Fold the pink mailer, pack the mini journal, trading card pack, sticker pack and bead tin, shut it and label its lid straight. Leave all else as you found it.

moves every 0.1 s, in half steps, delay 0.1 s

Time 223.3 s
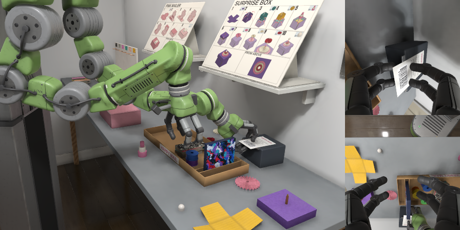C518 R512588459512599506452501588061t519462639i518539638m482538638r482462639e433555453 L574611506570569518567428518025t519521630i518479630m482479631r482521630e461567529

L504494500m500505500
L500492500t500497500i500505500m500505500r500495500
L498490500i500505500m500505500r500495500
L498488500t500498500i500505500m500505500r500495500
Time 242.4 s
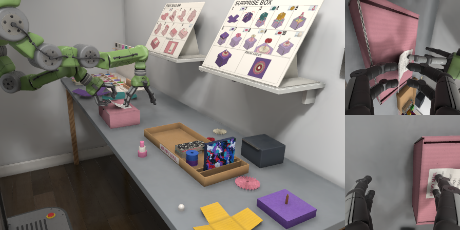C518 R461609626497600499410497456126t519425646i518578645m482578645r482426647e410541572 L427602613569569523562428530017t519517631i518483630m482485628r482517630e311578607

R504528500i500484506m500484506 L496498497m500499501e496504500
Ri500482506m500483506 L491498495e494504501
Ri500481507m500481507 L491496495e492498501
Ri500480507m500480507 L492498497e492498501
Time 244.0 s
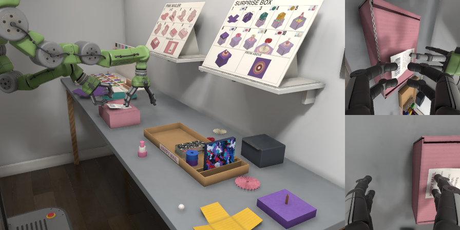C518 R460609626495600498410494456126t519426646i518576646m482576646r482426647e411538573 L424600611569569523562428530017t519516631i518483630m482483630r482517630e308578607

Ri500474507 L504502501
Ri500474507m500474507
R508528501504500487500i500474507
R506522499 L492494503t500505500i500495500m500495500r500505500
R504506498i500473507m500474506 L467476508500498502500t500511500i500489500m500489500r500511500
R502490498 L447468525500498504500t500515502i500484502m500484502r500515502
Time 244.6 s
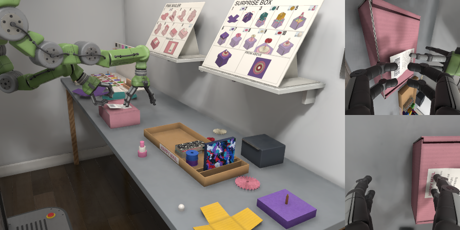C518 R460609626495600498410494456126t519426646i518575646m482574647r482426647e411538573 L423600611569569523562428531019t519517631i518482630m482482631r482518630e307578608

R500478496 L440474552503496506500t500515506i500482509m500482509r500518509
R483476490i500488502m500489502 L440482572503496508500t500516513i500485514m500485514r500515514
R453482478503502494500i500503500m500507499 L439484578503494508500t500516513i500483513m500483513r500517513
R442496471i500519496m500519496 L437486578503494508500t500516509i500482508m500483508r500518508
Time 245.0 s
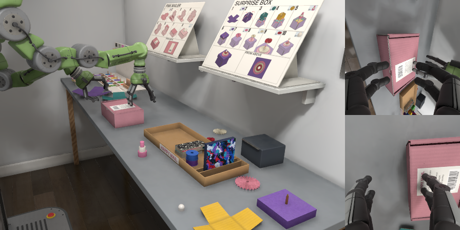C518 R459605625499600499410498456109t519426646i518551653m482551652r482426647e407541570 L412595621565571525564430531057t519536637i518463639m482463639r482537639e298575607

R463512480i500521495m500521495 L437486578505494507500t500516503i500481503m500481503r500519503
R489524493i500517495 L449488565505496507500t500519501i500481501m500481501r500519501
R500532500m500507497 L476496533t500521500i500481500m500481500r500519500
R502526500i500504498 Lt500513501i500486500m500485500r500515500
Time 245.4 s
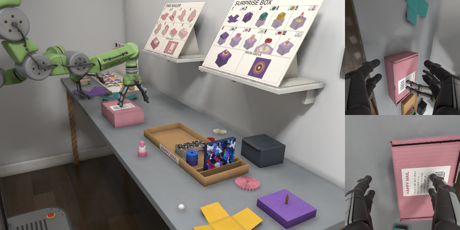C518 R452607622500600500410500457126t519426646i518570649m482571648r482426647e400548565 L399592636561574528567433532101t519557647i518440647m482441647r482559647e291572602

R500518498 L500502500t500506501
R495502495 Lt500504500m500497500
R493474495
R487460492i500499500m500498501
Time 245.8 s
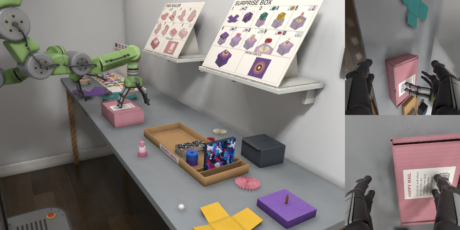C518 R452609622499600499410498457126t519425646i518575646m482575646r482426647e401547565 L399592638560574529567433532126t519572648i518426647m482426647r482575647e291572601

R474470485m500499501
R459492479
R453502478
R464508482
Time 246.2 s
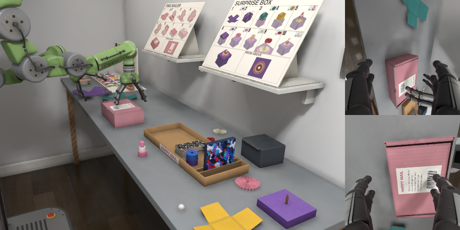C518 R447604619500600500410500457126t519425646i518574646m482574647r482426647e396549562 L398592638560574529567433532126t519574647i518426647m482426647r482575647e291572601

R481520490
R496526497m500501500
R498530498
R500524500
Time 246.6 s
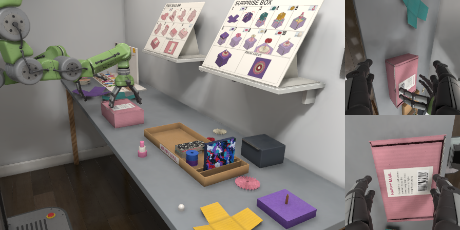C518 R442607617500600500410500457126t519425646i518574646m482574647r482426647e393552559 L398592638560574529567433532126t519574647i518426647m482426647r482575647e291572601

R500514498
R498512496i500499501m500498500
Rm500497501
Ri500498502m500496501
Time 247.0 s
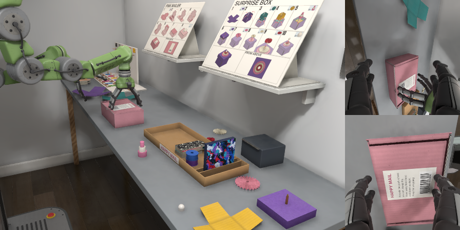C518 R443609617499600500410499457126t519425646i518576646m482576646r482426647e393553559 L398592638560574529567433532126t519574647i518426647m482426647r482575647e291572601

Ri500497502
hold
Rm500495502
Ri500496502
Ri500496501m500495502 L498498496
Rm500495502 L498496496
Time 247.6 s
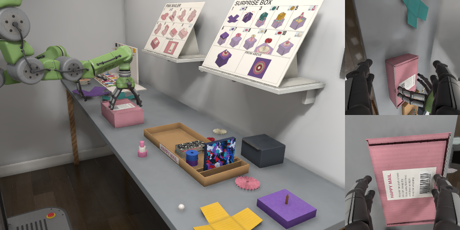C518 R443609617499600499410498457126t519425646i518575646m482576646r482426647e394553560 L398592638560574529567433532126t519574647i518426647m482426647r482575647e291572601

Ri500496501
Rm500494502
Ri500496502
hold
R498492496i500495502m500494503
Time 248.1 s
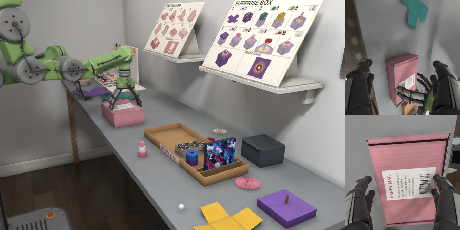C518 R443609617498600499410498457126t519425646i518575646m482575646r482426647e394553560 L398592637560574529567433532126t519574647i518426647m482426647r482575647e291572601

R498468498
R504464501501498496500
R511478505502496498500i500502500m500502500
R515496506500494498500i500503499m500504499
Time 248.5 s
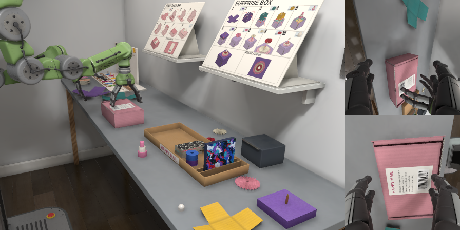C518 R443605618500600500410499456126t519425646i518570648m482570649r482426647e393551559 L398592638560574529567433532126t519574647i518426647m482426647r482575647e291572601

R517500508500494500500i500503499m500504498 L498500498
R513516506500494500500
R506536501
R500536498
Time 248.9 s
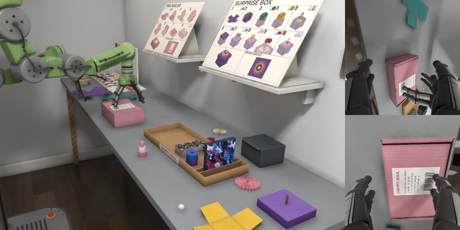C518 R446607619499600499412499452126t519426646i518574647m482573647r482426647e396550562 L398592638560574529567433532126t519574647i518426647m482426647r482575647e290572601

hold
R496512497
Rm500498501
R498492496i500498501
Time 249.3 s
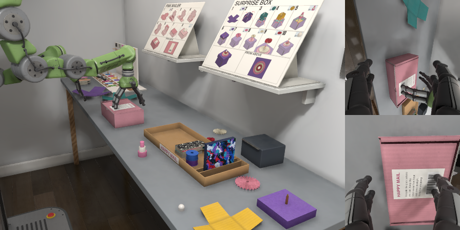C518 R447609620499600499412499452126t519426646i518575646m482575646r482426647e396551562 L398592637560574529567433532126t519574647i518426647m482426647r482575647e290572601

R498464496
R502458500
R506472503
R515492506
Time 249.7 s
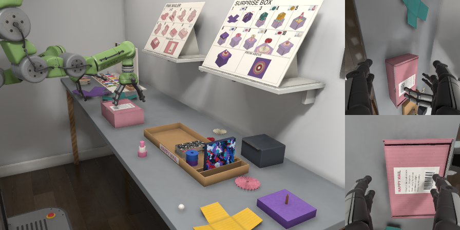C518 R447604620500600499412499452126t519425646i518574647m482573647r482426647e396549562 L398592638560574529567433532126t519574647i518426647m482426647r482575647e290572601

R528502513m500501500
R534506518i500501500
R536506518
R524510511
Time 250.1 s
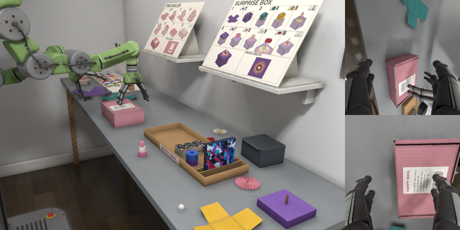C518 R453604623499600499412499452126t519425646i518574647m482575647r482426647e401546565 L398592638560574529567433532126t519574647i518426647m482426647r482575647e290572601

R510518503
R500526498
R498528496
R498520498
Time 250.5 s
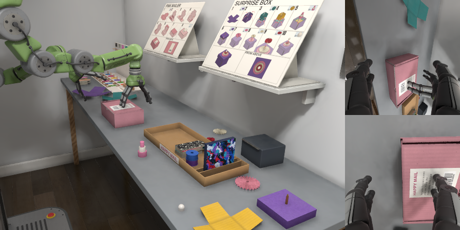C518 R455608624500600499412499452126t519425646i518575647m482575647r482426647e403546567 L398592637560574529567433532126t519574647i518426647m482426647r482575647e290572601

Ri500498500m500498500
hold
Ri500497501m500497501
Ri500496501
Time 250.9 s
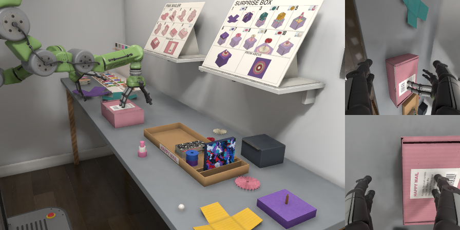C518 R455609624498600499412498452126t519425646i518577645m482576645r482426647e404546568 L398592637560574529567433532126t519574647i518426647m482426647r482575647e290572601

R496494497m500496502
R496472497i500495502m500495502
R497446490503502496500i500496502
R493428479504504498500i500500501m500500501
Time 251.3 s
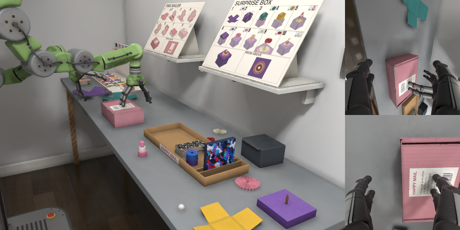C518 R455606624499600499412499452126t519425646i518573647m482573647r482426647e403545568 L398592638560574529567433532126t519574647i518426647m482426647r482575647e290572601

R486438451504508501500i500501500m500502500
R479460424506514503500i500502499
R474476406508516503500
R471480399508516503500
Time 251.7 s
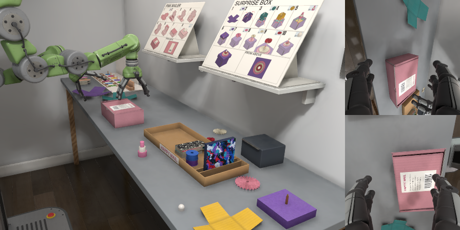C518 R452595613499600504409501459126t519426646i518573647m482574647r482426647e399546560 L398592638560574529567433532126t519574647i518426647m482426647r482575647e290572601

R471482399507516505500
R472484401507518505500
R472484403507518505500
R472484403507516505500
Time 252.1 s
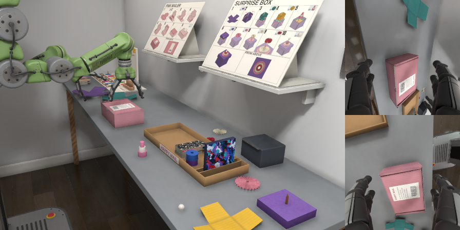C518 R447591593498599511405502470126t519426646i518574646m482574647r482426647e390551544 L398592637560574529567433532126t519574647i518426647m482426647r482575647e290572601

R479488430505512505500e471508461 Le500498500
R490494467e490504487
Re502502500 Le500496500
hold
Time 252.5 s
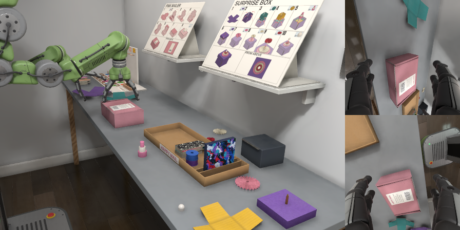C518 R444589581497599514403500477126t519426646i518574646m482574647r482426647e383552535 L398592637560574529567433532126t519574647i518426647m482426647r482575647e290572601

R500500500498500500500
R498500498
hold
hold
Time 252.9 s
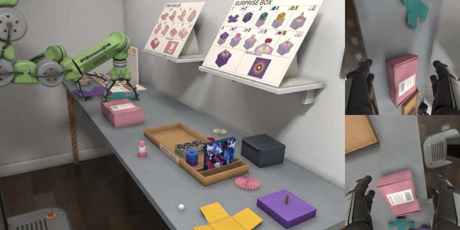C518 R444589581497599514403500477126t519426646i518574646m482574647r482426647e384552535 L398592638560574529567433532126t519574647i518426647m482426647r482575647e290572601

hold
hold
R498500498
hold
hold
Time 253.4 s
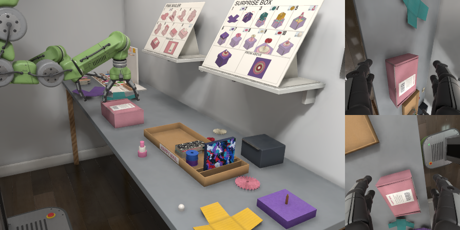C518 R444589581497599513403500477126t519426646i518574646m482574647r482426647e384552535 L398592637560574529567433532126t519574647i518426647m482426647r482575647e290572601

hold
hold
hold
hold
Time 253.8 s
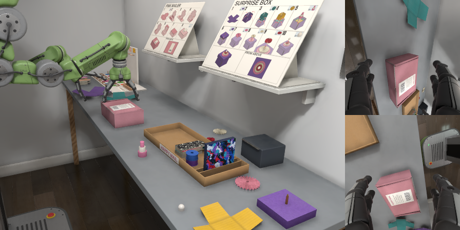C518 R444589581497599514403500477126t519426646i518574646m482574647r482426647e384552535 L398592637560574529567433532126t519574647i518426647m482426647r482575647e290572601

hold
hold
hold
hold
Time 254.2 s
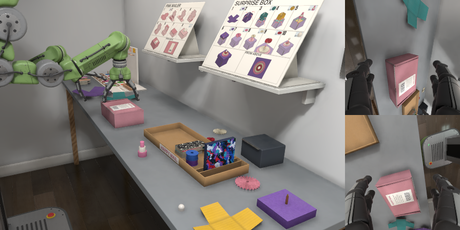C518 R444589581497599513403500477126t519426646i518574646m482574647r482426647e384552535 L398592637560574529567433532126t519574647i518426647m482426647r482575647e290572601

done
